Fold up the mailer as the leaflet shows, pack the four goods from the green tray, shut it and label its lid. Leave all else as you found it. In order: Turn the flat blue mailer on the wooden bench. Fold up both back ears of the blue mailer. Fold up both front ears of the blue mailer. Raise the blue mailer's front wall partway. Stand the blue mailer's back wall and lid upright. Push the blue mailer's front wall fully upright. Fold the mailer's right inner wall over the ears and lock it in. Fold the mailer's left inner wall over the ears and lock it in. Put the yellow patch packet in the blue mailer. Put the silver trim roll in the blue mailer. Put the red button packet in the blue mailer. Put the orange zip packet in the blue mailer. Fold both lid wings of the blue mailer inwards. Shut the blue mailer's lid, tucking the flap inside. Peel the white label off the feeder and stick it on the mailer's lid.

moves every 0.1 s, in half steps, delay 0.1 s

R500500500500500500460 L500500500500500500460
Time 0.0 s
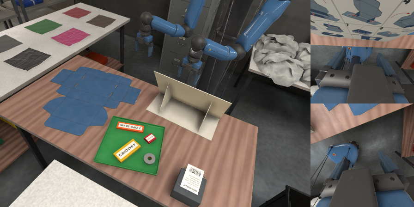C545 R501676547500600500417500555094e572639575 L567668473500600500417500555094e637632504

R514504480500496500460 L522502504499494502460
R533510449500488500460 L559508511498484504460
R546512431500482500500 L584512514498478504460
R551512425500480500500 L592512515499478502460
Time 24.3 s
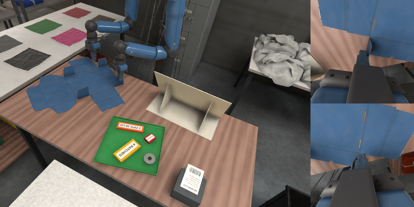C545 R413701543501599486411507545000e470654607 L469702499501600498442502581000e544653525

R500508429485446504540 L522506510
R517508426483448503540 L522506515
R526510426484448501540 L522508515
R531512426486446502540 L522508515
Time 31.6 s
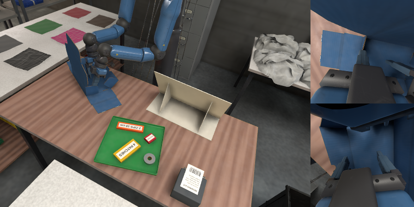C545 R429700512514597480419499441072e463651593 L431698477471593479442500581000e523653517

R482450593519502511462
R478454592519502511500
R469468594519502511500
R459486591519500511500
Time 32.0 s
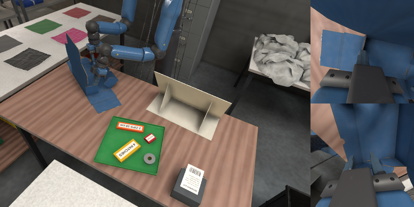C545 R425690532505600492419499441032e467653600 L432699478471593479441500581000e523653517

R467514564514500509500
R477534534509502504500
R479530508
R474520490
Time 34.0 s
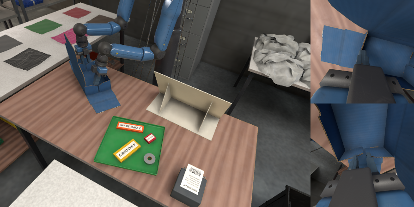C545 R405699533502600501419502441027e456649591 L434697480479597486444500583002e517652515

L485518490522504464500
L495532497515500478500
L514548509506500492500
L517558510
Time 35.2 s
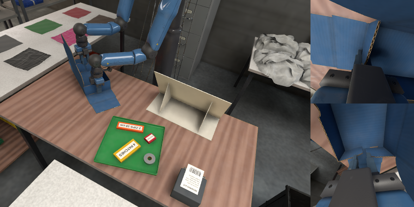C545 R405698533501600501419501441027e457650591 L436715481500600500447500584006e510651511

hold
R501502503 L499512502
R499494506499504502473 L499520502
R492486521499524502500 L500522500
R483482536499544502500
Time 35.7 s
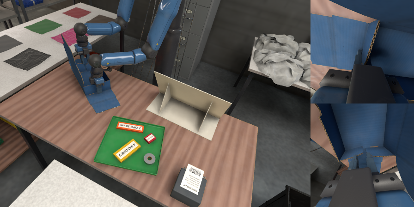C545 R405697534500600500417500444024e458650593 L436715481500600500447500585006e509650511

R473492547500552500500
R467504551501554498500
R464514547500554500500
R465520545502552501500
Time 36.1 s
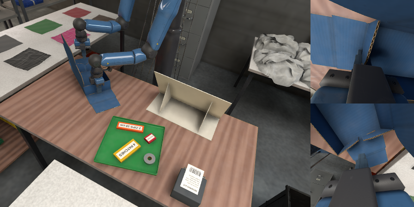C545 R399696545500600500402500480000e458651597 L436715481500600500447500585006e509650511

R465524545502552501500
R464526547500554500500
R465526545500554500500
R465524545500552500500
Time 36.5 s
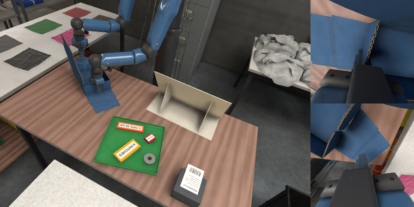C545 R392701556500600500402500521000e457651600 L436715481500600500447500585006e509650511

R465524545500552500500
R465526545500552500500
R464526543502552501500
R465528541502554501500
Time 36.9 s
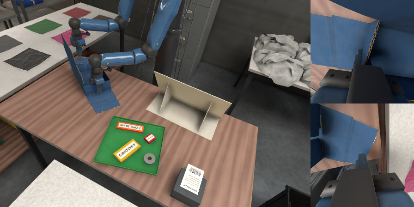C545 R385706566500600500418500558000e455651602 L436715481500600500447500585006e509650511

R469538532500554500500
R476546522500548500500
R484530510500530500500
R493510501
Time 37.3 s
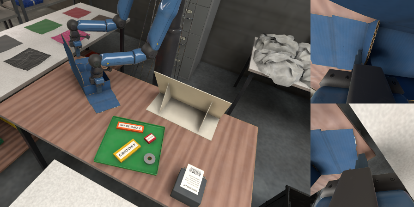C545 R379714573500600500445500584000e452650603 L436715481500600500447500585006e509650511

hold
hold
hold
hold
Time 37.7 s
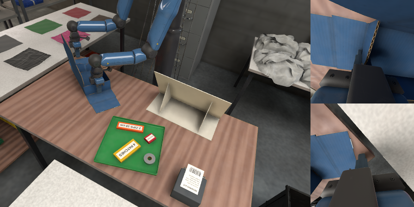C545 R379714573499600500447500585000e452650603 L436715481500600500447500585006e509650511

R497504496
hold
hold
R497502496
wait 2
R498508495
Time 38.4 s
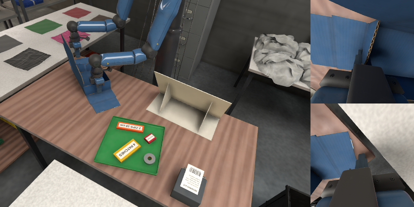C545 R379715572499600500447500585000e452650603 L436715481500600500447500585006e509650511

R501514489501500498500
R506510483
R509502480
R507486486
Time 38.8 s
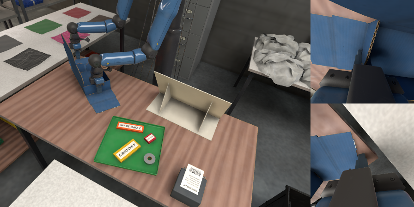C545 R380716570500600500447500585000e453650602 L436715481500600500447500585006e509650511

R502470490498500499500
R505460485490500493500
R509456476480500486500
R515456468469500481500
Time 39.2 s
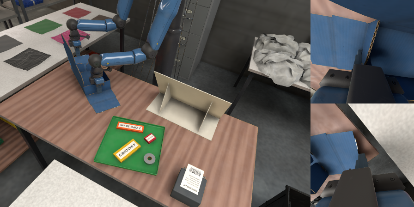C545 R381708568504600494447508585000e452650602 L436715481500600500447500585006e509650511

R519462460463500476500
R526472450459498474500
R530488446459500474500
R528524451461500475500
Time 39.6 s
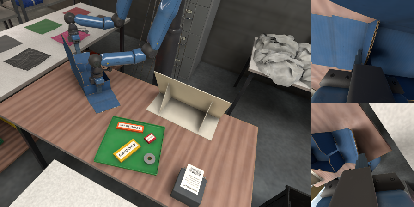C545 R387700559521592466451540578000e450650604 L436715481500600500447500585006e509650511

R517554464466500479500
R508564479485500490500
R503558488502500501500
R507512486498500499500
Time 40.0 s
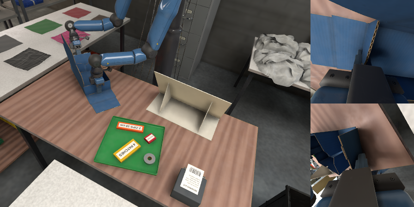C545 R390712555529584455455554571000e448649604 L436715481500600500447500585006e509650511

R510466478485500490540
R513456473475500483540
R513466473473500483540
R509482482483500490540
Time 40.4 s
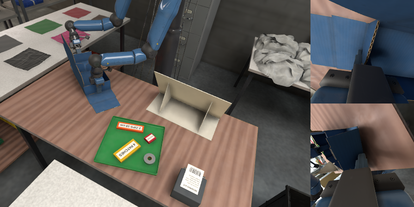C545 R392704551536573442461568562002e447649605 L436715481500600500447500585006e509650511

R502496490494500495540
R501502494499498497540
R501502494500498500527
hold
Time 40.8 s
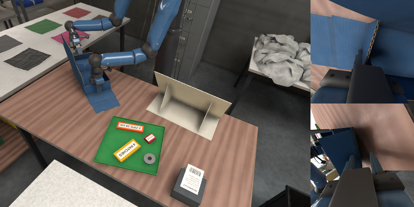C545 R393703550538571440462571560057e446649605 L436715481500600500447500585006e509650511

hold
R499504497
hold
hold
R517490468492500494500
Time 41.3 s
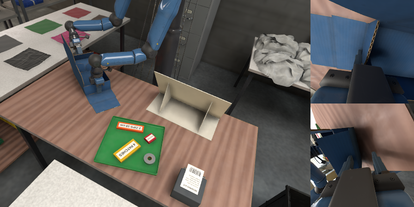C545 R393703550538570440462571559057e446649605 L436715481500600500447500585006e509650511

R536476439485500490500
R541474429498500499500
R539480432518500509500
R536492438530500516500
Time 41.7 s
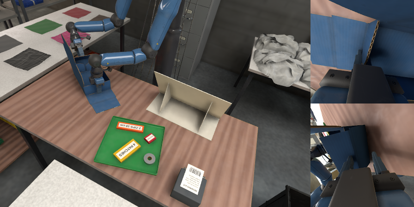C545 R400698538539568437464574557057e452650602 L436715481500600500447500585006e509650511

R530504446535500523500
R517520464535504532500
R506530483534508541472
R499532497527512546500
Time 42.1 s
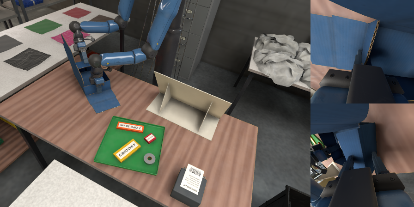C545 R406700529521587456453548574058e459652600 L436715481500600500447500585006e509650511

R494532504521512550460
R491536509518510551460
R488532512514508549460
R488530512513506548500
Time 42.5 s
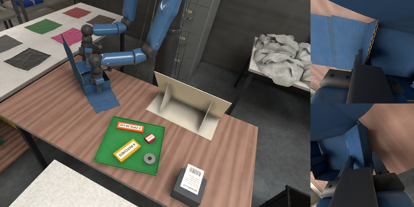C545 R405705530484594469447519583057e470654607 L436715481500600500447500585006e509650511

R489528510514504544462
R490522511516500532500
R490522513518500518500
R491522509521500512500
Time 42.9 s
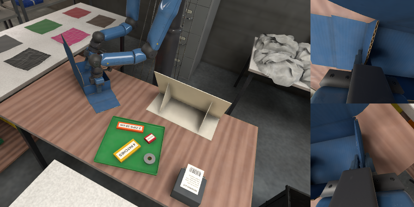C545 R403708533458588477447496585016e474654610 L436715481500600500447500585006e509650511

R495522506520500509500
R496528503515502505500
R496536503510502502495 L501522498500500500516
R496546503 L501520498
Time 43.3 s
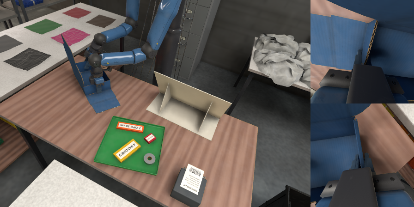C545 R403709534454587483447488584016e473654609 L436715481500600500447500585006e509650511

R496556503510502502510 L501516498
R498556504514502502507 L501514498
R498554504516502503500 L497510501
R498550504514502502500 L498506499
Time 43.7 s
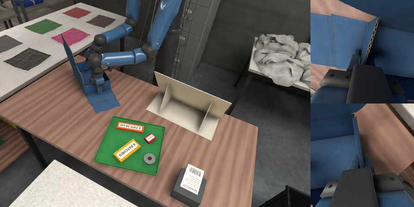C545 R403712534455587482446489584025e473654609 L436715481500600500447500585022e509650511

R497538501504504502500 L498502499
R497522496490504498500 L498500499
R499508493479504492500 L497498496
R495504496484504497500 L497498496
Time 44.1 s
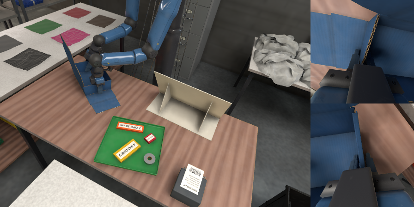C545 R404713533461590479445495583024e474654610 L436715481500600500447500585022e510651511

hold
hold
R495510502498502504500
hold
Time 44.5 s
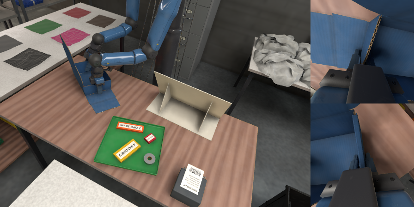C545 R404712532462589475446500584024e474654610 L436715481500600500447500585022e510651511

R496510503
hold
L499502502
hold
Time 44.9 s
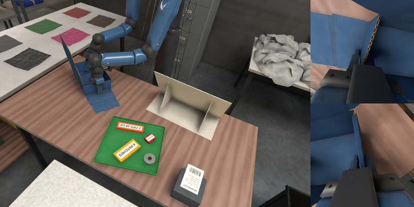C545 R403712532461589475446500584024e474654610 L436715481500600500447500585022e510651511

L499502502
hold
hold
R496504505506500505487
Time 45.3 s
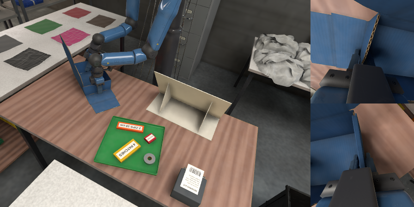C545 R403712532461589475446500584024e474654610 L436715481500600500447500585022e510651512

R494498508513500510500
R494496508516500512500
R494498508518502513500
R497502507518500513500
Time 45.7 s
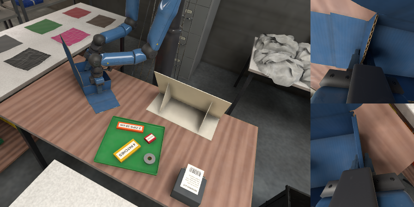C545 R403710533456588483447489584016e473654609 L436715482500600500447500585022e510651512

R496510509520500514500
R494518508517502510492
R494526508
R496532509512502508500
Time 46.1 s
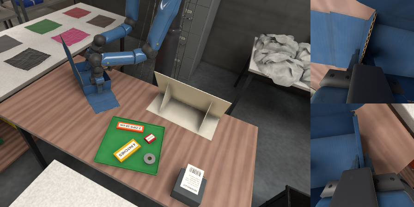C545 R403711533455588483446489583017e473654609 L436715482500600500447500585022e510651512

R497536507510502507510
R497544507512502508508
R496552509
R496554509514502509500
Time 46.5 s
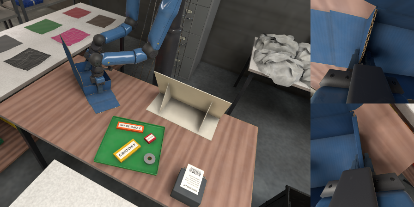C545 R403713533456588483446490584026e473654608 L437715482499600500447500585022e510650512

R497540505506502505500
R498522499489504499500 L496502498
R499504497478504496500
R496502498483504499500
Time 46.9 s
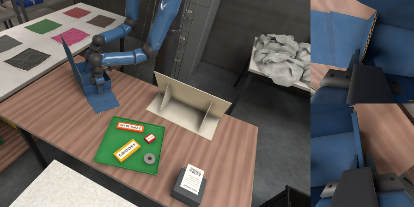C545 R404713532462590478446498584024e474654609 L436715481500600500447500584022e510651512

hold
R496506503
hold
R498508504498500504486 L498494499
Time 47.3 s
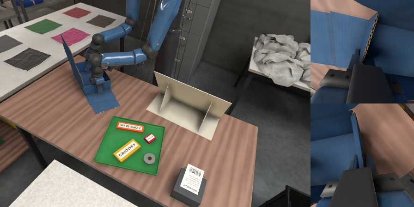C545 R403712532461589476447500585024e474654610 L436715482500600500447500585022e510651512

R498514504 L498462499
R498520504 L497428501
L496414503
R499522506500500500495 L499418493500500500478
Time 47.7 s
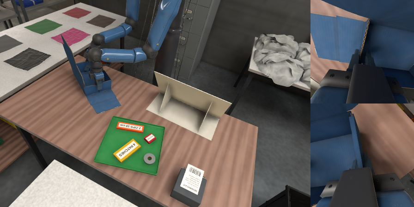C545 R403712532461589475447500585013e474654610 L436702482499600500447500585022e510651512

L522446455
L547482416
R500524504 L560516402
L561538400
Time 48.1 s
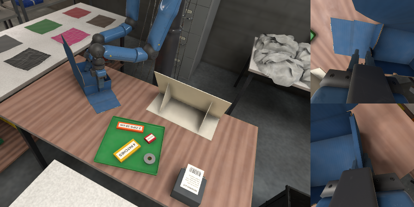C545 R403712532461589475446500584013e474654610 L445696467499600501447499585011e512651508

L561552405
L557558408
L550570413
R499526506 L538574425
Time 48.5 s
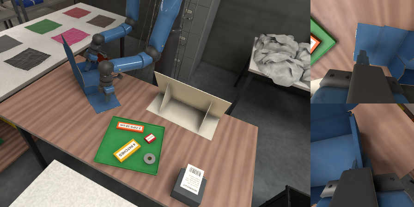C545 R403712532461589475446500584013e474654610 L458708447499600501447499584000e515650503

L521548457
L505518485
hold
hold
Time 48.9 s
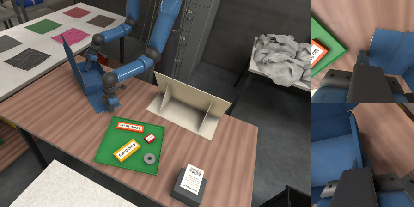C545 R403712532461589475446500584013e474654610 L461714442499600500447499585000e515650501

hold
hold
L496502498
L495502497
hold
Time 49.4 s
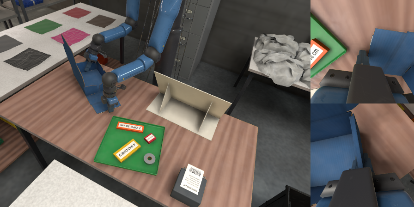C545 R403712532461589475446500584013e474654610 L461714442499600500447500585000e514650501

hold
hold
L499508502501498498500
L501514507
L494512513
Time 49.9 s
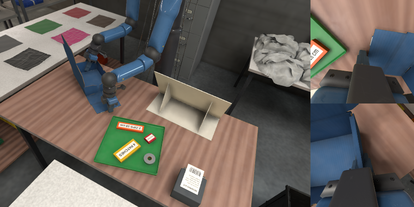C545 R403712532461589475446500584013e474654610 L461715442500600500446500584000e514650501

L487502518
L489486515
L492470507502500501500
L490460513511500505500
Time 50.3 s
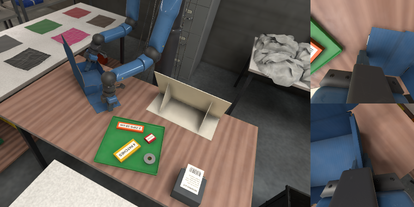C545 R403712532461589475446500584013e474654610 L460714444500600500446500584000e515650502

L486456520521500512500
L480456528531500519500
L474460536538500523500
L467472546542500524500
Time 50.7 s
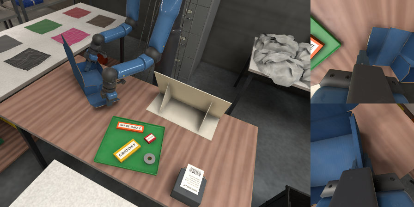C545 R403712532461589475446500584013e474654610 L457704448489598516446481582000e515649499

L464488552542500524500
L469522547540500523500
L476552533534500521500
L486564515515500510500
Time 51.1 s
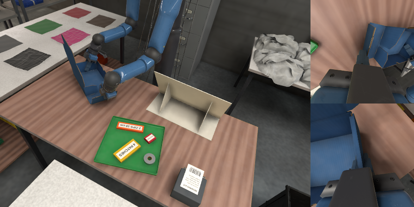C545 R403712532461589475447500585013e474654610 L451704458473586543453449572000e514649496

L492558507498500499500
L490512513502500501500
L485466522515500510540
L482456524525500517540
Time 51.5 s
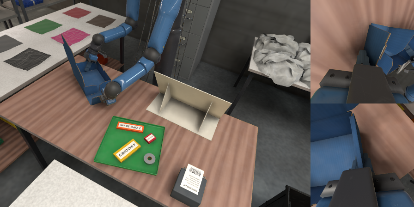C545 R403712532461589475447500584013e474654610 L450710460470582548455443569000e514648495

L482466524527500517540
L488480516519500511540
L494494508507500503540
L496502505502500501540
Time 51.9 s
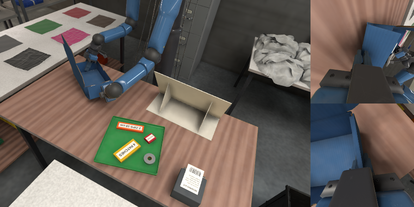C545 R403712532461589475446500584013e474654610 L447703464462571559461429559023e514648494

L496502503500500500527
hold
hold
hold
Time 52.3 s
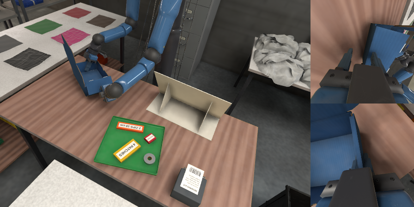C545 R403712532461589475446500584013e474654610 L447703464461570560462429559058e514648494

L479490530509500504500
L461478559515500510500
L454474569502502501500
L456478565485502489500
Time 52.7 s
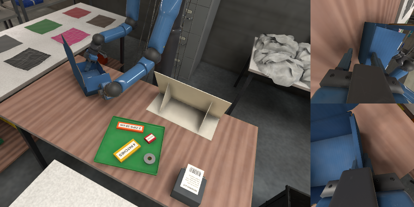C545 R403712532461589475446500584013e474654610 L442699472458565564465424554058e514649498

L458492560472500480500
L465504550462498477500
L477520534456496481500
L487528514451492488472
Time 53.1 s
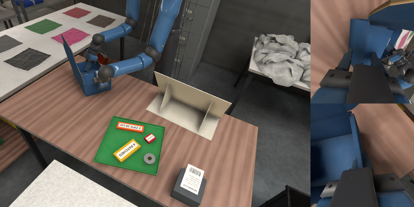C545 R403712532461589475447500585013e474654610 L435698484468583546455444569058e515651508

L496532500446488497500
L502530492445488503460
L506530487447490508464
L502532490451492510500
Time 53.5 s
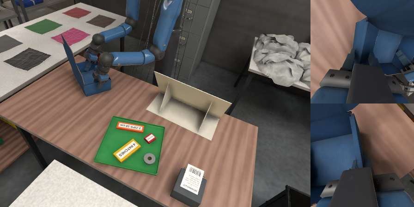C545 R403712532461589475447500585013e474654610 L435703483468594507447476581029e525654517

L499534497455496510500
L499540497461498508496
L503538495471500501500
L505538494479500492500
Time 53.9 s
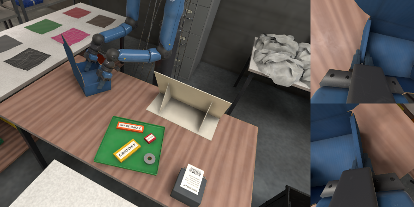C545 R403712532461589475447500585013e474654610 L436706481461588474445501584015e534654521

L505532494484500488500
L504528495485498486500
L502532496
L504540497493498492500
